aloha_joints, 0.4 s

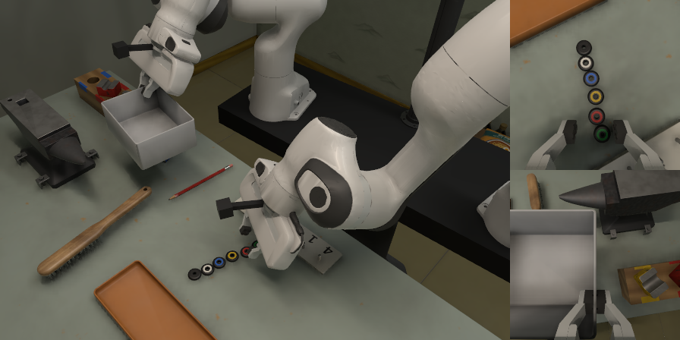R joints -141 41 122 164 -94 27 74, 461 -406 171, 59 -13 -80, -22 -98 0, 3. L joints 9 30 22 119 -89 7 -101, 552 -23 45, 44 -29 -85, -54 -84 0, 42. Camera 939 324 729, -55 -47 -69, -65 76 0
[0.162, 0.529, 0.381, 2.081, -1.545, 0.119, -1.761, 0.52, -2.457, 0.715, 2.122, 2.864, -1.647, 0.475, 1.285, 0.04]

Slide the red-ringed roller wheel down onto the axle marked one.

[0.193, 0.604, 0.353, 2.020, -1.681, 0.118, -1.644, 0.52, -2.459, 0.717, 2.120, 2.865, -1.649, 0.472, 1.286, 0.00]
